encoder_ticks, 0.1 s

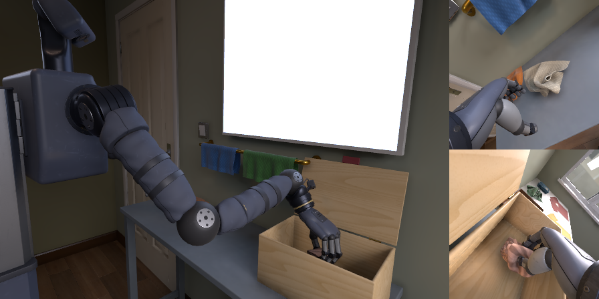R joints 14 39 7 81 0 -94 77, 459 -614 107, 0 1 -100, -7 -100 -1, 7, tips 16 40 123, 21 61 125, 4 62 125, -13 57 122, -28 58 109. L joints 42 48 -71 124 20 -75 67, 454 139 130, 0 -1 -100, -99 14 0, 73, tips 15 -3 125, 21 -91 126, 4 -91 125, -12 -92 122, -28 -93 108. Torso joints 799. Camera -224 -815 506, 77 62 -15, 63 -77 1
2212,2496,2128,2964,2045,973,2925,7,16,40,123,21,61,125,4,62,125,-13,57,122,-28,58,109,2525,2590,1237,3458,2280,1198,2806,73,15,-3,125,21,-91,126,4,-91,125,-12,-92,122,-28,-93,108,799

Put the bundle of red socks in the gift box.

2212,2503,2138,2945,2055,992,2915,0,17,53,117,21,50,122,5,57,123,-13,56,122,-28,58,110,2525,2590,1237,3458,2280,1198,2806,73,15,-3,125,21,-90,126,4,-91,125,-12,-92,122,-27,-92,108,800
